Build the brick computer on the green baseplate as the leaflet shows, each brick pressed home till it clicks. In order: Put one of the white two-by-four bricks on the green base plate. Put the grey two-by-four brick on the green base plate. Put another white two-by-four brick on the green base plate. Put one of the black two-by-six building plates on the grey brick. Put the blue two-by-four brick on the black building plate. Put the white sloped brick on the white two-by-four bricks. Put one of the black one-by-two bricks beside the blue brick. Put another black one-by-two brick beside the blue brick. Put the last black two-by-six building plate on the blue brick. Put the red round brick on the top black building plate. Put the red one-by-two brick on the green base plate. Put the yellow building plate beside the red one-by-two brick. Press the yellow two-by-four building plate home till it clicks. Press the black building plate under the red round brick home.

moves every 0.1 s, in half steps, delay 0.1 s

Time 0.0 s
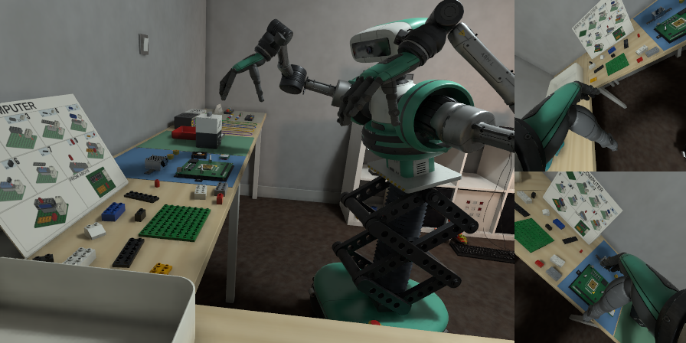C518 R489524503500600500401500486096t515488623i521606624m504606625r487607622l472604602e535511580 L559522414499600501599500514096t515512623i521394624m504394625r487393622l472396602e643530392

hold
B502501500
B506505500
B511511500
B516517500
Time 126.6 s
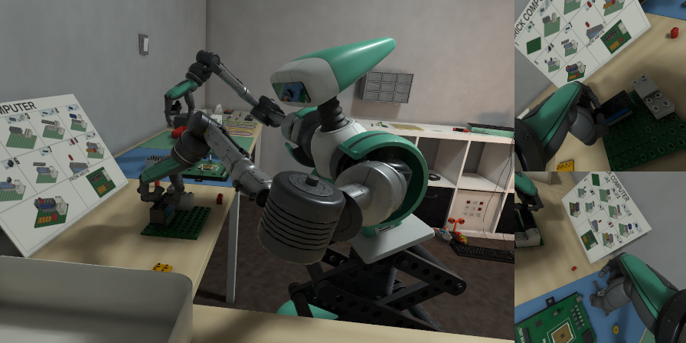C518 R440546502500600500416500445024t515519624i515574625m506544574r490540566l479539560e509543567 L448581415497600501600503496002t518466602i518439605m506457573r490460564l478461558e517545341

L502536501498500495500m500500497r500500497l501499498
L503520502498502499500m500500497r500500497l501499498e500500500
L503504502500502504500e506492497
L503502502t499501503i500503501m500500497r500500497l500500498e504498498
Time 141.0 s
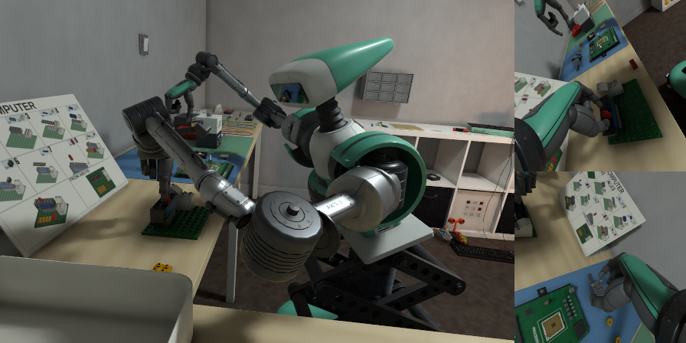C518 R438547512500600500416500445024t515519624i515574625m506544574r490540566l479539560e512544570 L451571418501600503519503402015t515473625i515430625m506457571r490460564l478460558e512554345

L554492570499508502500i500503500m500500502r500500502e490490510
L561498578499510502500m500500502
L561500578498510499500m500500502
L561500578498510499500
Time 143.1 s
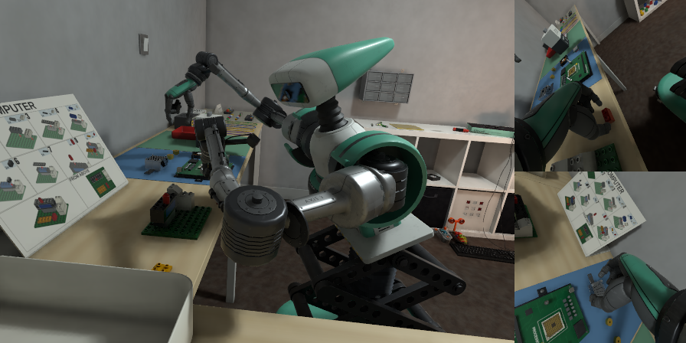C518 R438547512500600500416500445024t515519624i515574625m506544574r490540566l479539560e512544570 L477586456500600500502500400024t515481625i515426625m506457574r490460566l478460559e503558357

L502514501
hold
hold
hold
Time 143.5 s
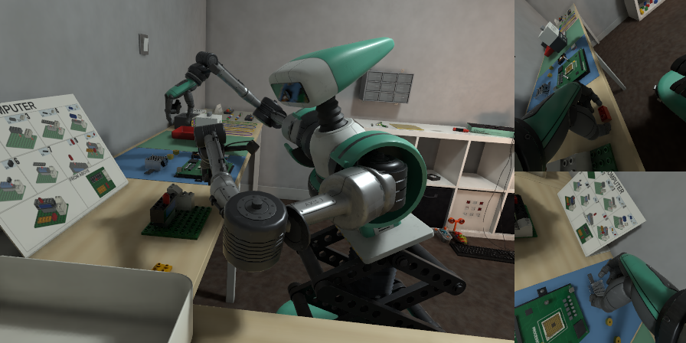C518 R438547512500600500416500445024t515519624i515574625m506544574r490540566l479539560e512544570 L477589456500600500502500400025t515481625i515425625m506457574r490460566l478460559e503559356

Lt500493500i500505500
hold
Lt500493500i500505500
Lt500494500i500505500
Lt500498500i500502500
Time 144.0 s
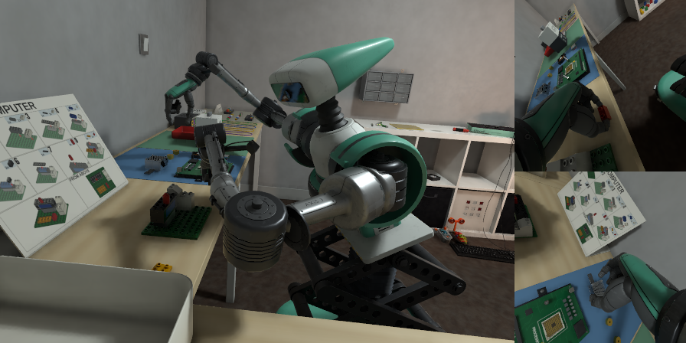C518 R438547512500600500416500445024t515519624i515574625m506544574r490540566l479539560e512544570 L477589456500600500502500400016t515474625i515430625m506457574r490460566l478460559e503559356

Lt502486496i502514496m500500499r500500498
Lt503472490i504527490m500500497r500500497l500500498
Lt504462482i506537483l501500497
L500486500t504463483m500500497r500500497
L501462498500496500500t504463483i506537483m500500497r500500497l501499498e497476501
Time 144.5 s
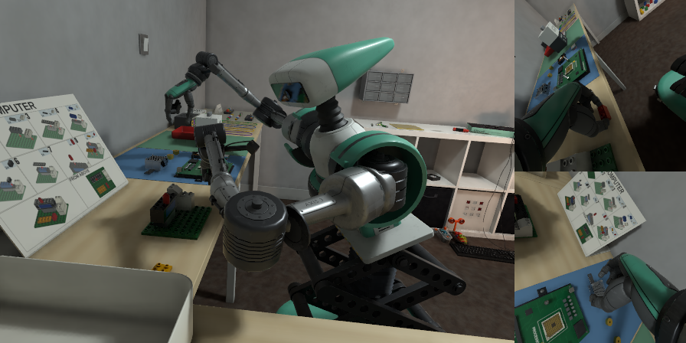C518 R438547512500600500416500445024t515519624i515574625m506544574r490540566l479539560e512544570 L477589456500600500502500400012t515471624i516432625m507457572r490460563l479460557e503559356

L499448497500486500500m500500497r500500497l500500498
L497452494500474500500m500500497r500500497l500500498
L495464488500466500500
L494474483500462500500t506464483i505537483m500500497r500499497l500499498
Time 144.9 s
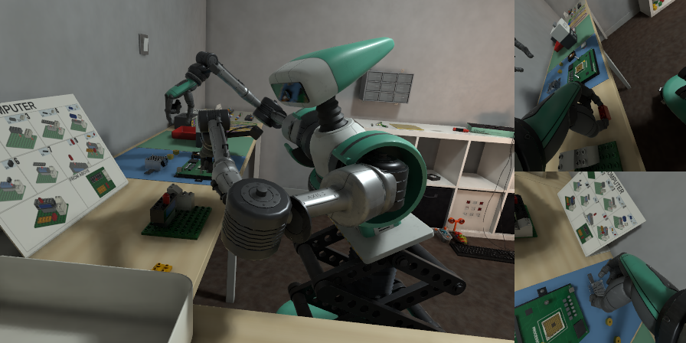C518 R438547512500600500416500445024t515519624i515574625m506544574r490540566l479539560e512544570 L477579455500600500515500401012t514471624i517432625m507456568r490460560l479460554e503554356

L491478479500462500500
L491484479500462500500m500500497l500499498
L491488479499462502500r499499498l500499498
L490492478499462502500e514476483
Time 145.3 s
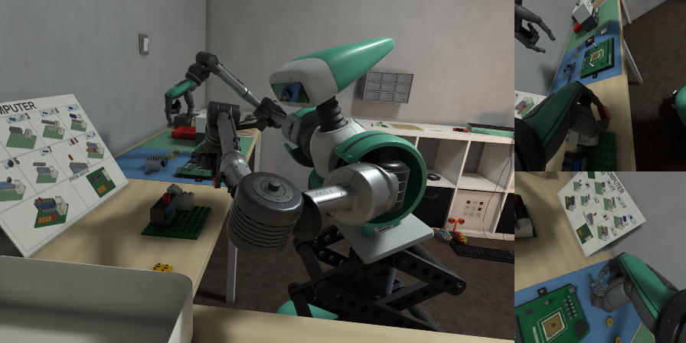C518 R438547512500600500416500445024t515519624i515574625m506544574r490540566l479539560e512544570 L475575451500600500542500409012t515471624i515432625m507456565r490459558l478459552e506550351

L490492478500462500500m500499499
L490494478500462500500m500499499r500498499
L491496476498462499500
L491498476498462499500
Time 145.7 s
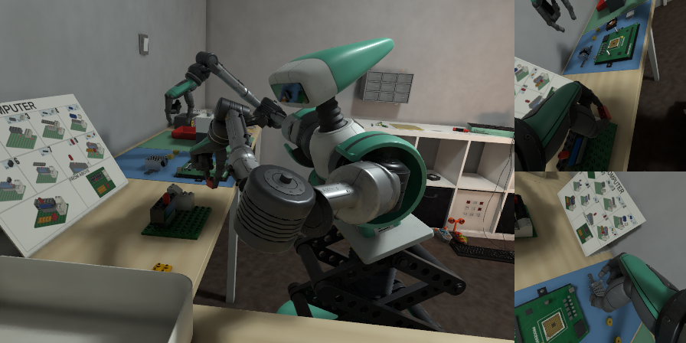C518 R438547512500600500416500445024t515519624i515574625m506544574r490540566l479539560e512544570 L473574446500600500566501425012t515471624i515432625m507456563r490457556l478458551e509546348

L490498478500462500500
L490498478499462502500
L491498476499462502500
L489500475500462500500
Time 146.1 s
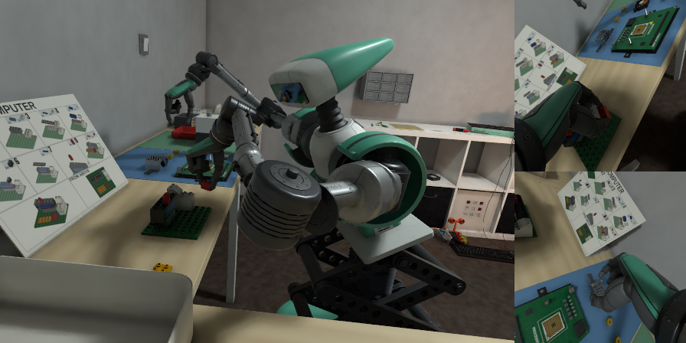C518 R438547512500600500416500445024t515519624i515574625m506544574r490540566l479539560e512544570 L470574441500600500584500446012t515471624i515432625m507456563r490457556l478458551e510544347

L489500475500462500500e503486499
L489500475500462500500e502486501
L488498472499462502500e502486501
L487498470497462501500
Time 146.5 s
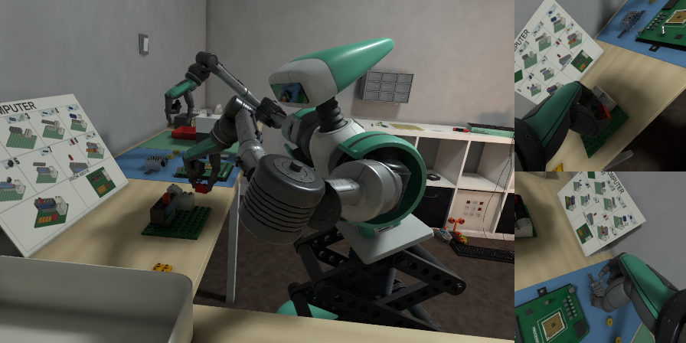C518 R438547512500600500416500445024t515519624i515574625m506544574r490540566l479539560e512544570 L468574435500600501596500472012t515471624i515432625m507456563r490457556l478458551e511541347

L486510472498466499500
L488532477500476500500
L493546484500484500500
L498550492
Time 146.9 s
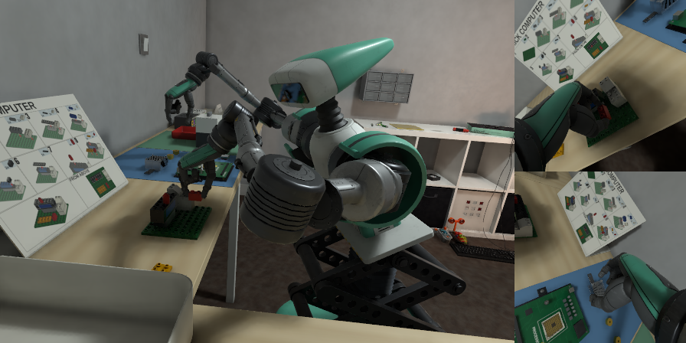C518 R438547512500600500416500445024t515519624i515574625m506544574r490540566l479539560e512544570 L465578430500600500600500494012t515471624i515432625m507456563r490457556l478458551e511541346

L501538498
L502518501
hold
hold
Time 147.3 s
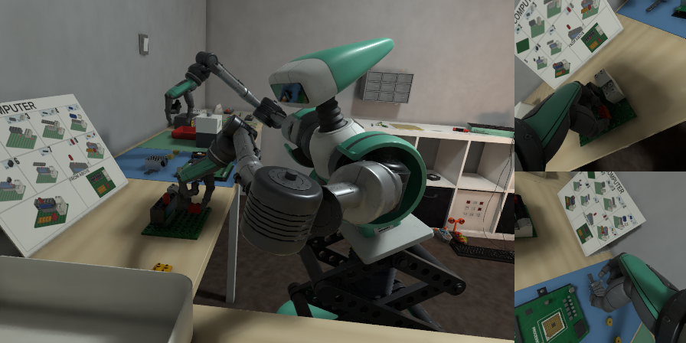C518 R438547512500600500416500445024t515519624i515574625m506544574r490540566l479539560e512544570 L465585429500600500600500496012t515471624i515432625m507456563r490457556l478458551e511545346

L500502500502504501500t503464484
L503506499501506503500
L503508499
L500506500
L500506500
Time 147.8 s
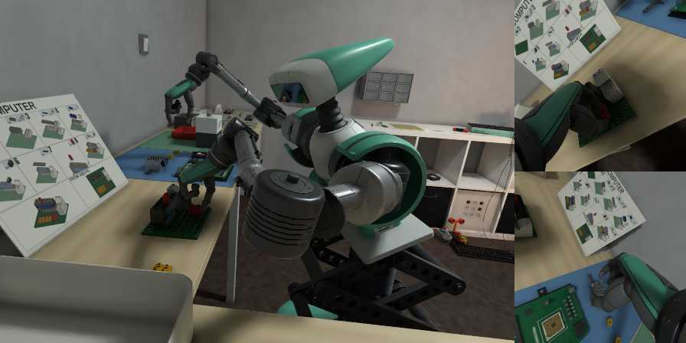C518 R438547512500600500416500445024t515519624i515574625m506544574r490540566l479539560e512544570 L466586429499600500600501493013t514471624i515432625m507456563r490457556l478458551e512546345

L500506500
hold
hold
hold
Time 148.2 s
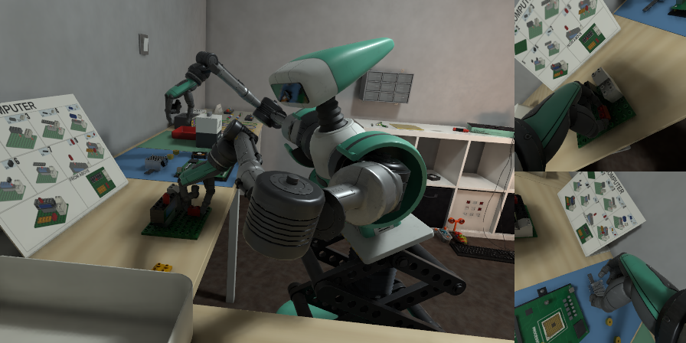C518 R438547512500600500416500445024t515519624i515574625m506544574r490540566l479539560e512544570 L465587429499600500600501493012t514471624i515432625m507456563r490457556l478458551e512546345

L502502501497496501500
L501502503496492500500
L501502503497494501500
L502502501e498494503
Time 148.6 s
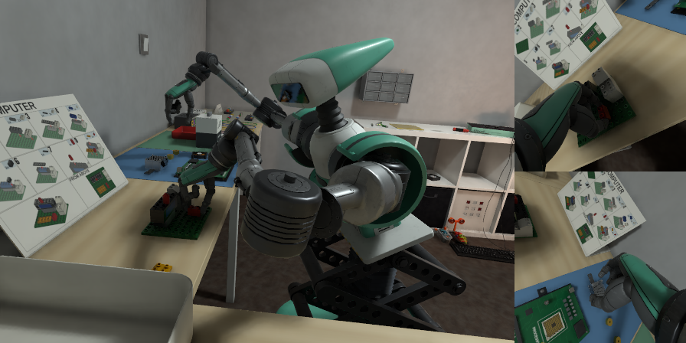C518 R438547512500600500416500445024t515519624i515574625m506544574r490540566l479539560e512544570 L465587429498600499600501496012t513471624i515432625m507456563r490457556l478458551e511546346

Le501492503
L500504500
Lt507464484
hold
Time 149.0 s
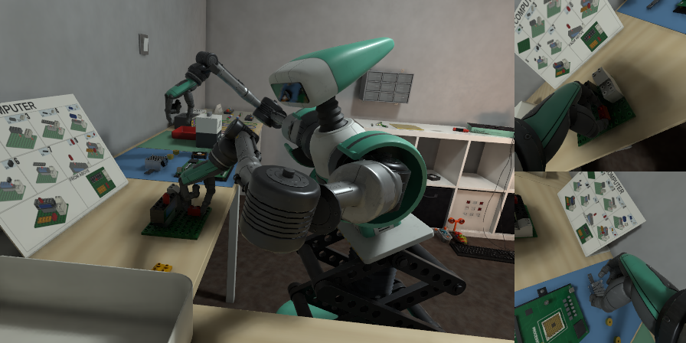C518 R438547512500600500416500445024t515519624i515574625m506544574r490540566l479539560e512544570 L465587429498600498600502497012t513471624i515432625m507456563r490457556l478458551e511545346

hold
L500502500500496500500
L502500501
L502498501500496500500
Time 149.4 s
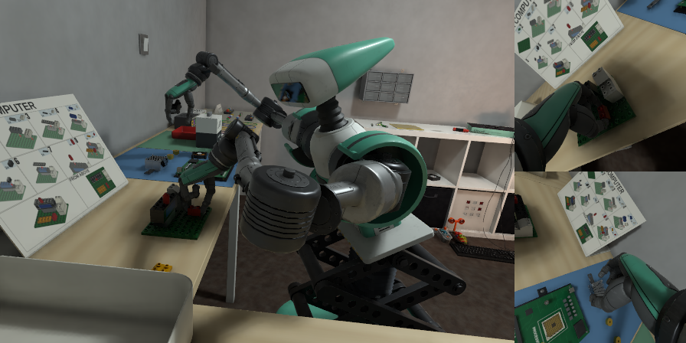C518 R438547512500600500416500445024t515519624i515574625m506544574r490540566l479539560e512544570 L465587429498600498600502498012t514471624i515432625m507456563r490457556l478458551e511545347

hold
L500500500500498500500
hold
L502502501
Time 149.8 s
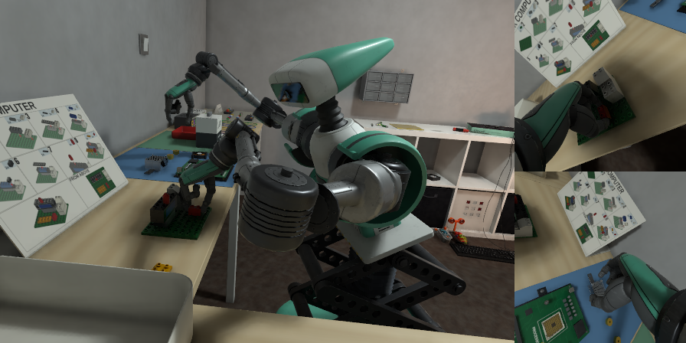C518 R438547512500600500416500445024t515519624i515574625m506544574r490540566l479539560e512544570 L466586429498600498600502500013t515471624i515432625m507456563r490457556l478458551e510545347

hold
hold
L501502498
L498502499
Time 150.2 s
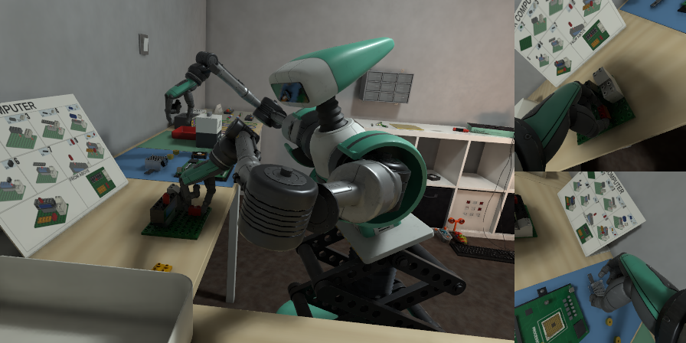C518 R438547512500600500416500445024t515519624i515574625m506544574r490540566l479539560e512544570 L466587430498600498600502500013t515471624i515432625m507456563r490457556l478458551e510545347

hold
L499502502
L501502503
L502502501
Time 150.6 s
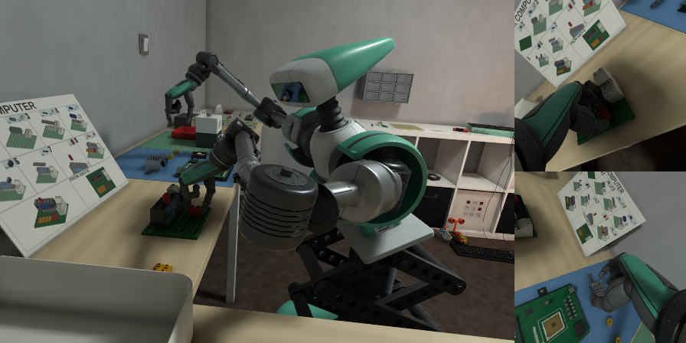C518 R438547512500600500416500445024t515519624i515574625m506544574r490540566l479539560e512544570 L465587430498600498600502500013t515472624i515432625m507456563r490457556l478458551e510545347

L503502499
hold
L501502498
hold
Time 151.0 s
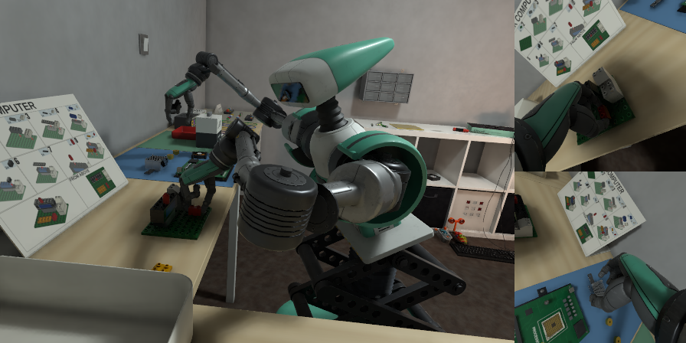C518 R438547512500600500416500445024t515519624i515574625m506544574r490540566l479539560e512544570 L466587430498600498600502500012t515471624i515432625m507456563r490457556l478458551e510545347

hold
L501500498503504499500t503464484
L499498497505508498500
L499498497505508498500
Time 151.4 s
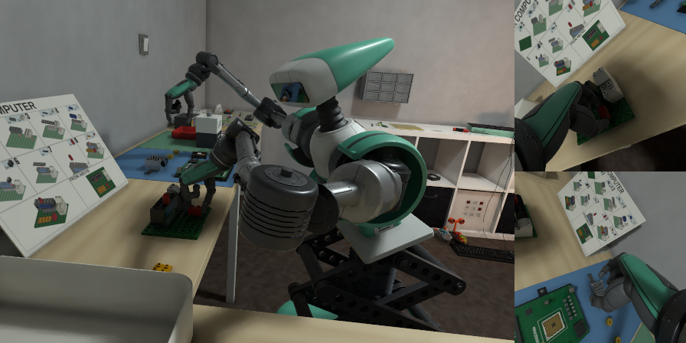C518 R438547512500600500416500445024t515519624i515574625m506544574r490540566l479539560e512544570 L466587430498600499600502499013t515471624i515432625m507456563r490457556l478458551e511545347

L499498497505506498500
hold
L501502498502502501500
hold
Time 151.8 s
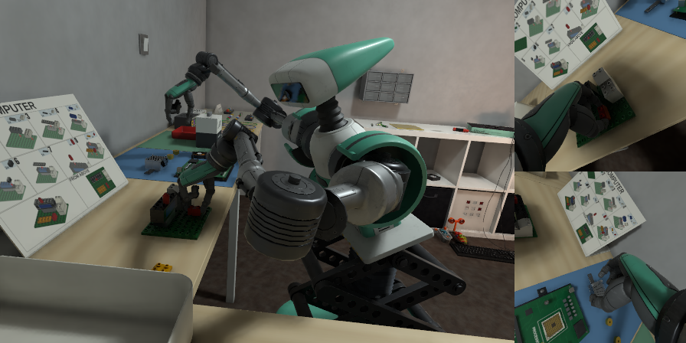C518 R438547512500600500416500445024t515519624i515574625m506544574r490540566l479539560e512544570 L465586429499600503600501494012t514471624i515432625m507456563r490457556l478458551e513546344

hold
L502502501
L501502503
L499502502
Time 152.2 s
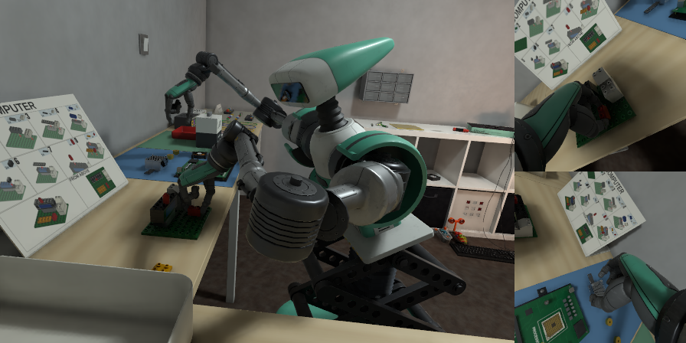C518 R438547512500600500416500445024t515519624i515574625m506544574r490540566l479539560e512544570 L466587429499600503600502494012t514471624i515432625m507456563r490457556l478458551e513546344

L498502499
hold
L501502498
hold
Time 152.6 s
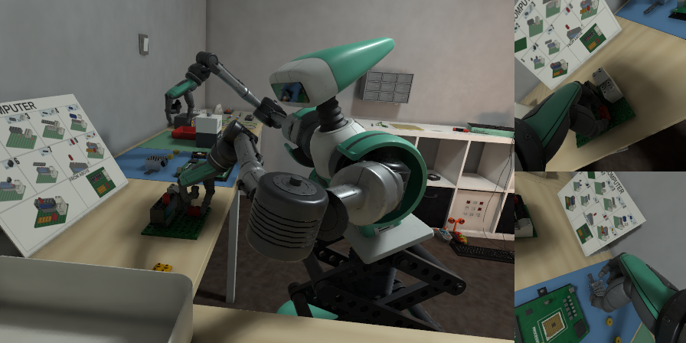C518 R438547512500600500416500445024t515519624i515574625m506544574r490540566l479539560e512544570 L465587429499600503600501494012t513471624i515432625m507456563r490457556l478458551e513546344

L503502499
hold
L500502500
hold
